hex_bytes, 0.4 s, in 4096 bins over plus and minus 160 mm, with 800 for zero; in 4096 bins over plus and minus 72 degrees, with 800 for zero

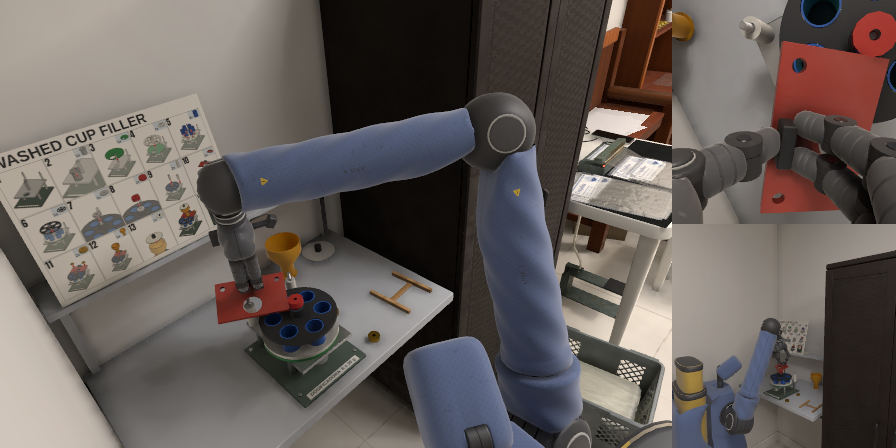R -251 608 767, -4 98 21, 28 22 -93, 6, tips 0 -13 175, 15 16 179, -15 14 178. Base. Camera 838, -5 54 84, 100 10 0

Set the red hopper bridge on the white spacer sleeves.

8D87048227597E76BDFFF8007F28128007E27EA800813800800800800
